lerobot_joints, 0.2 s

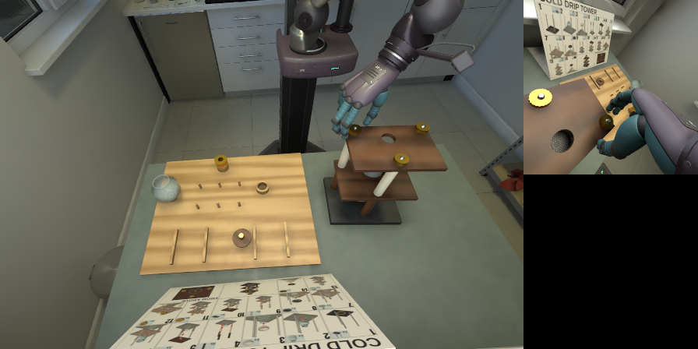R joints -58 39 -64 92 0 54 71, 565 22 275, 0 0 -100, 41 -91 0, 55, tips 15 12 124, 23 81 125, 6 82 125, -10 40 65, -22 40 58. Torso joints 763. Base. Camera 957 -191 662, -58 -2 -82, 5 100 -5
{"j1.pos": -58.3, "j2.pos": 39.5, "j3.pos": -64.0, "j4.pos": 91.8, "j5.pos": 0.1, "j6.pos": 54.2, "j7.pos": 71.1, "grip.pos": 57, "thumb_x.pos": 14.5, "thumb_y.pos": 12.0, "thumb_z.pos": 124.0, "index_x.pos": 23.4, "index_y.pos": 81.3, "index_z.pos": 125.4, "middle_x.pos": 6.5, "middle_y.pos": 82.1, "middle_z.pos": 125.3, "ring_x.pos": -9.8, "ring_y.pos": 40.4, "ring_z.pos": 64.9, "little_x.pos": -22.0, "little_y.pos": 39.7, "little_z.pos": 58.2, "t1.pos": 762.9, "forward.pos": 0.0, "left.pos": 0.0, "turn_left.pos": 0.0}

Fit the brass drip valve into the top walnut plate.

{"j1.pos": -58.3, "j2.pos": 39.3, "j3.pos": -64.1, "j4.pos": 91.8, "j5.pos": 0.0, "j6.pos": 54.4, "j7.pos": 71.0, "grip.pos": 57, "thumb_x.pos": 14.4, "thumb_y.pos": 12.0, "thumb_z.pos": 123.5, "index_x.pos": 23.5, "index_y.pos": 81.1, "index_z.pos": 125.3, "middle_x.pos": 6.6, "middle_y.pos": 81.6, "middle_z.pos": 125.1, "ring_x.pos": -9.8, "ring_y.pos": 40.5, "ring_z.pos": 65.7, "little_x.pos": -21.0, "little_y.pos": 39.8, "little_z.pos": 59.1, "t1.pos": 762.9, "forward.pos": -0.1, "left.pos": -0.1, "turn_left.pos": 0.0}
